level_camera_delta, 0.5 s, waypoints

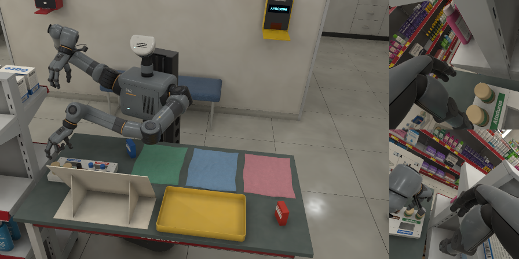R -596 756 1517, -1 100 -1, -45 -1 -89, 58, tips 17 10 124, 27 84 124, 6 84 124, -13 40 67. L -592 1023 1331, -1 100 2, 72 0 69, 91, tips 17 7 124, 28 -100 125, 6 -101 125, -13 -40 67. Base. Camera 1200, 2 55 84, 100 -4 0

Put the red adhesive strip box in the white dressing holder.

R501500500500500500501t500500500i500500500m500500500r500500500 L698491447500483499499t500500500i500500500m500500500r500500499 B500500500
